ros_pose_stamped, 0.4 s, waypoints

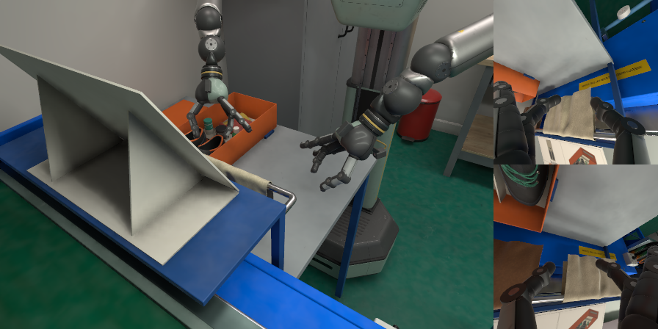R 717 -190 222, 54 35 -77, -53 85 1, 63, tips 0 -42 145, 23 102 130, 0 39 147, -23 103 129. L 716 142 217, 47 -45 -76, 70 72 1, 45, tips 0 32 145, 23 -98 133, 0 -31 147, -23 -99 132. Base. Camera 1274 372 711, -62 -49 -61, -59 80 -5
right_pose: {position: {x: 0.7168, y: -0.1903, z: 0.2224}, orientation: {x: -0.260, y: 0.903, z: 0.098, w: 0.327}}
right_gripper: {position: 0.0628}
right_thumb: {thumb_x: 0.0000, thumb_y: -0.0415, thumb_z: 0.1452}
right_index: {index_x: 0.0230, index_y: 0.1022, index_z: 0.1296}
right_middle: {middle_x: 0.0000, middle_y: 0.0390, middle_z: 0.1466}
right_ring: {ring_x: -0.0230, ring_y: 0.1030, ring_z: 0.1288}
left_pose: {position: {x: 0.7157, y: 0.1423, z: 0.2167}, orientation: {x: 0.354, y: 0.870, z: -0.126, w: 0.320}}
left_gripper: {position: 0.0454}
left_thumb: {thumb_x: 0.0000, thumb_y: 0.0323, thumb_z: 0.1451}
left_index: {index_x: 0.0230, index_y: -0.0983, index_z: 0.1329}
left_middle: {middle_x: 0.0000, middle_y: -0.0309, middle_z: 0.1469}
left_ring: {ring_x: -0.0230, ring_y: -0.0989, ring_z: 0.1324}
base: {forward: 0.0000, left: 0.0000, turn_left: 0.000}

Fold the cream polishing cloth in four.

right_pose: {position: {x: 0.7893, y: -0.1824, z: 0.2093}, orientation: {x: -0.287, y: 0.859, z: 0.133, w: 0.403}}
right_gripper: {position: 0.0537}
right_thumb: {thumb_x: 0.0000, thumb_y: -0.0385, thumb_z: 0.1452}
right_index: {index_x: 0.0230, index_y: 0.1024, index_z: 0.1294}
right_middle: {middle_x: 0.0000, middle_y: 0.0343, middle_z: 0.1466}
right_ring: {ring_x: -0.0230, ring_y: 0.1021, ring_z: 0.1287}
left_pose: {position: {x: 0.7864, y: 0.1309, z: 0.2094}, orientation: {x: 0.285, y: 0.858, z: -0.137, w: 0.404}}
left_gripper: {position: 0.0488}
left_thumb: {thumb_x: 0.0000, thumb_y: 0.0342, thumb_z: 0.1451}
left_index: {index_x: 0.0230, index_y: -0.1025, index_z: 0.1288}
left_middle: {middle_x: 0.0000, middle_y: -0.0329, middle_z: 0.1469}
left_ring: {ring_x: -0.0230, ring_y: -0.1025, ring_z: 0.1288}
